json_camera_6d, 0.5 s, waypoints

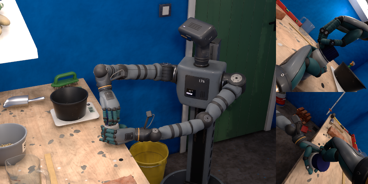R -103 125 1629, 0 89 46, 41 42 -81, 0, tips 28 66 108, 17 55 122, 5 57 123, -12 61 120, -28 59 109. L -145 154 1681, -83 -26 50, 56 -26 79, 17, tips 15 -26 122, 20 -66 123, 4 -51 123, -12 -63 122, -28 -93 108. Camera 1868, 0 -89 -47
{"right": {"position": [-0.103, 0.125, 1.629], "rotation": [0.911, -0.187, 0.368, 0.412, 0.420, -0.808], "gripper": 0.000, "thumb": [0.028, 0.066, 0.108], "index": [0.017, 0.055, 0.122], "middle": [0.005, 0.057, 0.123], "ring": [-0.012, 0.061, 0.120], "little": [-0.028, 0.059, 0.109]}, "left": {"position": [-0.145, 0.154, 1.681], "rotation": [0.074, -0.929, -0.362, 0.557, -0.262, 0.788], "gripper": 0.017, "thumb": [0.015, -0.026, 0.122], "index": [0.020, -0.066, 0.123], "middle": [0.004, -0.051, 0.123], "ring": [-0.012, -0.063, 0.122], "little": [-0.028, -0.093, 0.108]}}

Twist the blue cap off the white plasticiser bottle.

{"right": {"position": [-0.107, 0.126, 1.635], "rotation": [0.884, -0.221, 0.412, 0.468, 0.409, -0.784], "gripper": 0.000, "thumb": [0.023, 0.073, 0.105], "index": [0.020, 0.031, 0.112], "middle": [0.005, 0.043, 0.118], "ring": [-0.012, 0.057, 0.120], "little": [-0.028, 0.054, 0.109]}, "left": {"position": [-0.138, 0.160, 1.672], "rotation": [0.088, -0.917, -0.388, 0.555, -0.279, 0.784], "gripper": 0.001, "thumb": [0.020, -0.067, 0.104], "index": [0.021, -0.053, 0.120], "middle": [0.004, -0.044, 0.120], "ring": [-0.012, -0.062, 0.122], "little": [-0.028, -0.089, 0.109]}}
